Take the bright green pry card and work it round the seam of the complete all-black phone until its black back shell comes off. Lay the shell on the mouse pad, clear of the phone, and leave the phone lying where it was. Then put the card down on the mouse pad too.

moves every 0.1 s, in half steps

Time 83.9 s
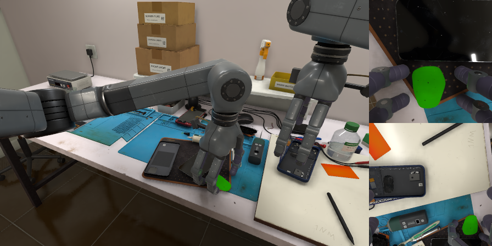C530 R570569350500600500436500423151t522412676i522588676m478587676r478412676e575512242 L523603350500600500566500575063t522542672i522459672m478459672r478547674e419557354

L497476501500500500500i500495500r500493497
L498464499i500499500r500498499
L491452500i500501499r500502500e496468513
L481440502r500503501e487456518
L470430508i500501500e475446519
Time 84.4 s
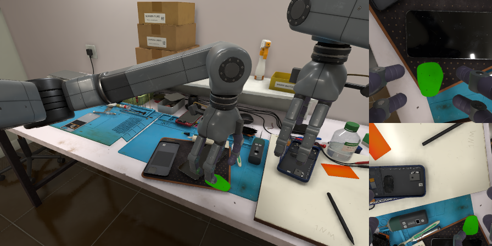C530 R570569350500600500436500423151t522412676i522588676m478587676r478412676e575512242 L521591351500600500566500575068t522543672i522456672m478457672r478542672e418551357

L460430510e464438518
L453434511e456440512
L451446510
L459462507
L472478507
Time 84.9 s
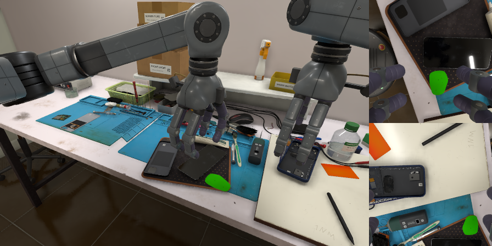C530 R570569350500600500436500423151t522412676i522588676m478587676r478412676e575512242 L509575353501600500566499575068t522543672i522456673m478457672r478543672e407538359

L487488505
L495496502
hold
hold
hold
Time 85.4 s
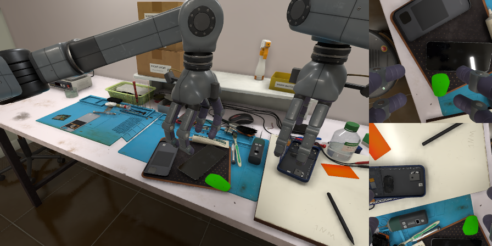C530 R570569350500600500436500423151t522412676i522588676m478587676r478412676e575512242 L507574354500600500566500575068t522543672i522456673m478457672r478543672e405537359

hold
hold
hold
hold
hold
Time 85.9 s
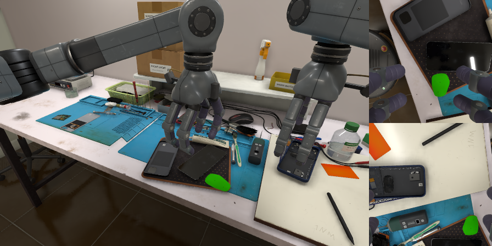C530 R570569350500600500436500423151t522412676i522588676m478587676r478412676e575512242 L507574354500600500566500575068t522543672i522456673m478457672r478543672e405537359

done
